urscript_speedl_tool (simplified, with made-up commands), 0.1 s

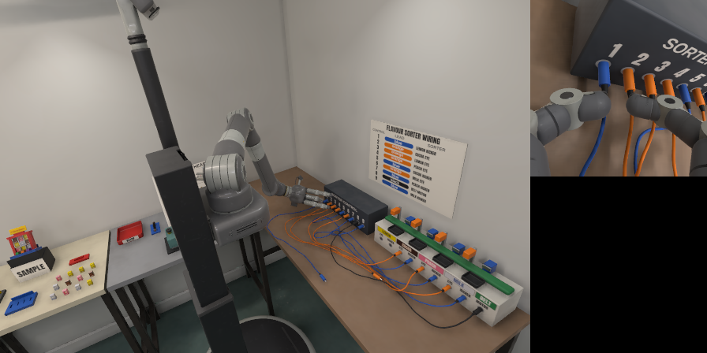R 183 822 1254, 88 47 6, 30 -46 -84, 13, tips 0 -19 158, 30 123 158, 0 17 160, -30 119 162. Base. Camera 882, -6 45 89, 99 14 0

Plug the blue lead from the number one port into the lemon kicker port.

speedl(in_tool([0.019, 0.145, -0.106, -0.43, -0.24, 0.41]), a=5)
rq_move(232)
set_thumb([0.000, 0.000, 0.000])
set_index([0.000, 0.000, 0.000])
set_middle([0.000, 0.000, 0.000])
set_ring([0.000, 0.019, -0.020])
set_base([0.000, 0.000, 0.00])
